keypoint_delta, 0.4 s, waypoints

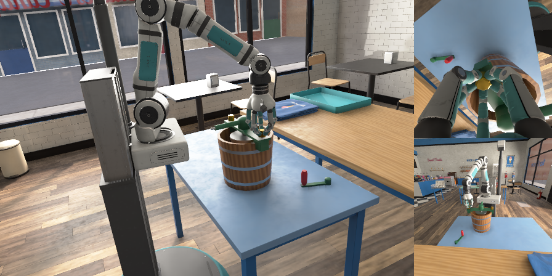R 169 419 1076, 1 100 0, -52 1 85, 21, tips 0 -17 146, 17 -5 145, 11 15 145, -11 15 145, -18 -5 145. Base. Camera 1412, -4 37 93, 100 10 0

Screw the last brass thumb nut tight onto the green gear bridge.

R500502500471501511529501491t500524484i468508476m476474473r519472474l532513474
